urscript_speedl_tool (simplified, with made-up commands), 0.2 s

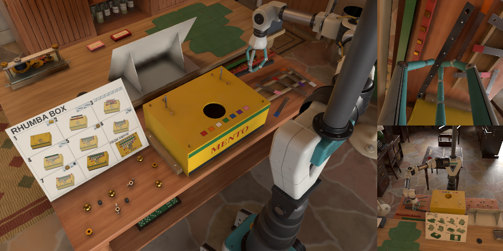R 323 946 1191, 0 100 0, 48 0 -88, 10, tips 0 -21 199, 6 4 197, -4 4 197. Base. Camera 1759, 0 76 66, 100 0 0

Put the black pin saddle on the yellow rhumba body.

speedl(in_tool([0.000, 0.000, 0.000, 0.00, 0.00, 0.00]), a=5)
rq_move(245)
set_thumb([0.000, 0.000, 0.000])
set_index([0.000, 0.000, 0.000])
set_middle([0.000, 0.000, 0.000])
set_base([0.000, 0.000, 0.00])
